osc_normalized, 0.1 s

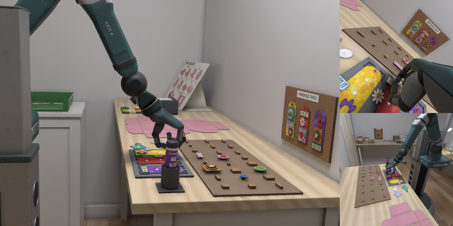R 100 -494 28, 4 -1 -100, 0 -100 1, 4, tips 18 33 106, 18 60 108, 6 44 66. Base. Camera -1027 -301 343, 97 -16 -17, -16 -99 4

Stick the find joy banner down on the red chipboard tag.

[0.000, 0.000, 0.000, 0.000, 0.000, 0.000, 0.98, 0.000, 0.000, 0.000, 0.000, 0.000, 0.000, 0.000, 0.000, 0.000, -0.085, 0.000, 0.001]
